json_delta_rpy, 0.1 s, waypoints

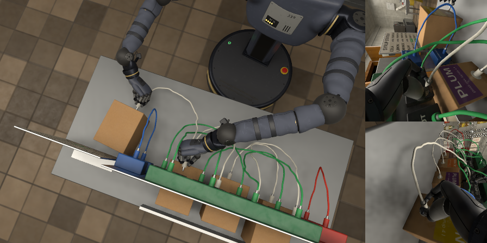R 605 -365 58, 71 4 -71, -6 100 0, 4, tips 16 33 124, 16 60 125, 7 45 63, -10 42 56, -22 42 51. L 738 -57 242, 70 12 -71, -17 99 1, 4, tips 16 -33 124, 16 -59 125, 7 -45 63, -10 -43 56, -22 -41 51. Base. Camera 759 -31 1345, -13 -10 -99, -49 87 -2

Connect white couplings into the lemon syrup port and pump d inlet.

{"right": {"position": {"x": 2.1, "y": 0.0, "z": -1.8}, "rotation": {"roll": 0.2, "pitch": -0.1, "yaw": -0.4}, "grip": 0.00, "thumb": {"thumb_x": 2.5, "thumb_y": 26.2, "thumb_z": -11.0}, "index": {"index_x": 5.4, "index_y": -26.3, "index_z": -12.0}, "middle": {"middle_x": -0.1, "middle_y": -0.4, "middle_z": 0.0}, "ring": {"ring_x": 0.7, "ring_y": -0.6, "ring_z": 0.6}, "little": {"little_x": 0.4, "little_y": 0.0, "little_z": -0.2}}, "left": {"position": {"x": 3.8, "y": -3.7, "z": 0.1}, "rotation": {"roll": -0.5, "pitch": 0.3, "yaw": 0.1}, "grip": 0.00, "thumb": {"thumb_x": 3.6, "thumb_y": -27.8, "thumb_z": -11.0}, "index": {"index_x": 4.4, "index_y": 26.4, "index_z": -12.7}, "middle": {"middle_x": 0.0, "middle_y": 0.5, "middle_z": 0.0}, "ring": {"ring_x": -0.1, "ring_y": -0.2, "ring_z": -0.4}, "little": {"little_x": 0.4, "little_y": 0.0, "little_z": 0.1}}, "base": {"forward": -0.6, "left": 0.0, "turn_left": 0.0}}
